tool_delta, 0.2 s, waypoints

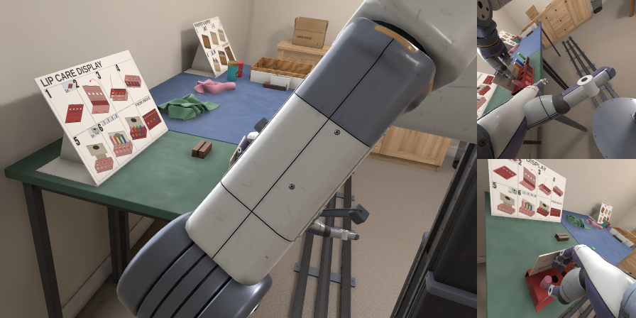R 69 454 826, -25 97 2, -45 -13 88, 32, tips 14 24 124, 24 72 125, 5 69 125, -10 42 58, -22 41 53. L 165 516 599, 4 100 0, -9 1 -100, 96, tips 123 -21 42, 27 -144 97, 4 -153 102, -18 -145 97, -39 -123 85. Base. Camera 1350, 5 46 89, 99 -10 0

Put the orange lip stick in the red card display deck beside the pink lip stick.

R421610481506504487509t501495500i500502500m501505500r500499507l500499505 L500500500t500500501i500500500m500500499r500499499 B500500500
